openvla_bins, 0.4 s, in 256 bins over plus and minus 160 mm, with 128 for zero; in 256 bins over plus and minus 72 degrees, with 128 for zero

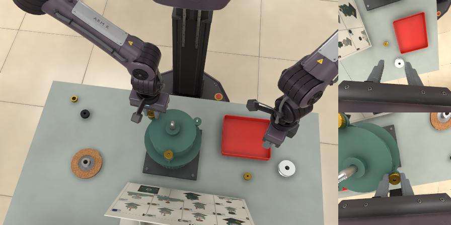R -56 2 1048, 2 43 90, -97 -23 13, 24. L 296 72 949, 2 42 91, 47 -80 37, 47. Base. Camera 1178, -2 -43 -90

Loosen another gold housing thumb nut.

128 128 128 127 92 51 30 128 128 128 128 128 128 109 128 128 128
